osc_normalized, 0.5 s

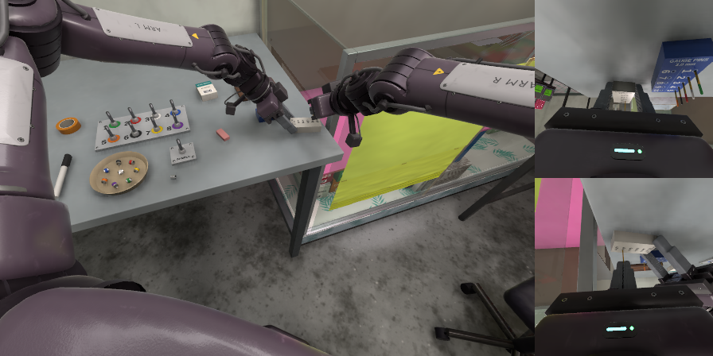R 674 115 879, 52 52 -68, -71 71 0, 1. L 645 170 839, 27 -56 -78, 90 43 0, 40. Camera 127 30 1279, 57 23 -79, 37 -93 0

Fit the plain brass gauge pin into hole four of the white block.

[-0.001, -0.001, -0.026, 0.000, 0.000, 0.000, 1.00, 0.000, 0.000, 0.000, 0.000, 0.000, 0.000, 0.45]
